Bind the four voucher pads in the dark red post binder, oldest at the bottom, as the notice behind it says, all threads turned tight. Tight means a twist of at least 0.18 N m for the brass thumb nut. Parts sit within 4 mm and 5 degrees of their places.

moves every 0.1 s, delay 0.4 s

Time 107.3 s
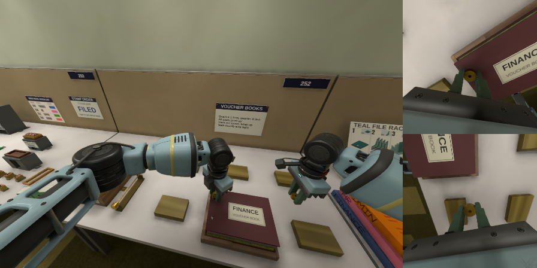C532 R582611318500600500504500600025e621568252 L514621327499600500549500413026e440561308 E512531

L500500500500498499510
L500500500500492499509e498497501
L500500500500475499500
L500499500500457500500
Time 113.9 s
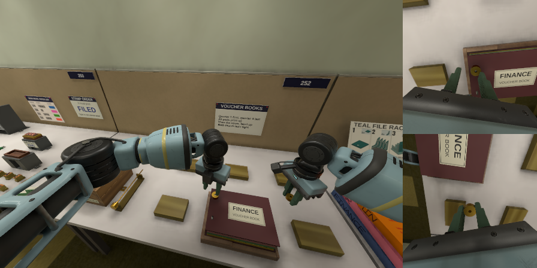C532 R575611317500600500478500598025e620568254 L509613329500600500587500451041e436558308 E512531

R454501491500451500500e478496518 L445493525500477501500
R454501492500451500500 L446493524500477501500
R456502492500453500500 L452494522500479500500e474494491
R456503492500454500500 L460496519500483500500
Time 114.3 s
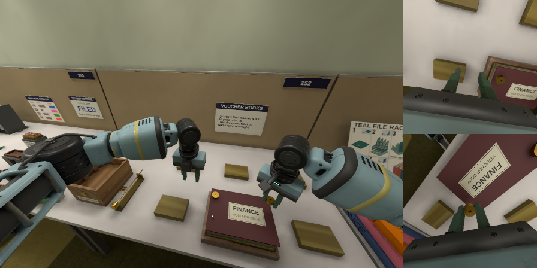C532 R556610314500600500421500561025e613568260 L488609339501600500598499481041e420555307 E512531

R456503493500453500500 L472497513500488500500
R458504493500454500500 L483498508500492500500
R463504493500460501500 L492499504
R469503494500466501500 L498500501500499501500
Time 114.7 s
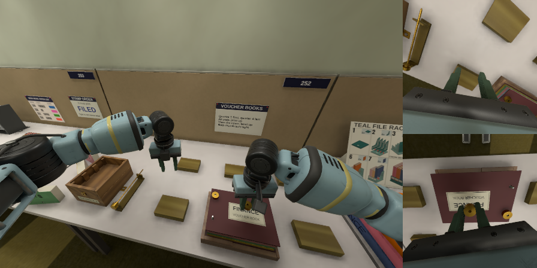C532 R536611310500600500400500492025e602567268 L466606349501600500599499514041e405553303 E512531

R478502496500477500500 L500500500
R487501498500486500500
R494501499500493500500
R497500499500497500500
